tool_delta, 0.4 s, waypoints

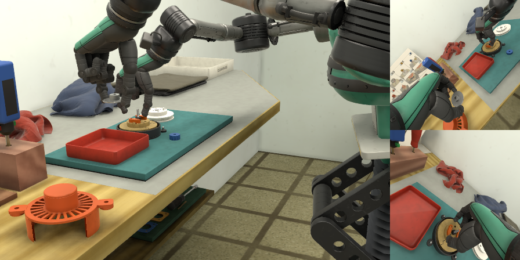R -143 257 1036, -3 100 1, -91 -3 42, 23, tips 15 20 124, 15 74 125, 6 44 75, -10 40 66, -21 39 59. L -133 161 738, 0 100 -1, 77 -1 -64, 21, tips 15 -21 124, 15 -71 125, 6 -43 71, -10 -41 63, -21 -40 57. Base. Camera 339, 0 28 96, 100 2 0

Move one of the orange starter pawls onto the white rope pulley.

R498502516500500500501t500500500i500500500m501500500r500500500l500500500 L500500500500500500485t500497499i500503499m500500500r500500500l501500500 B500500500
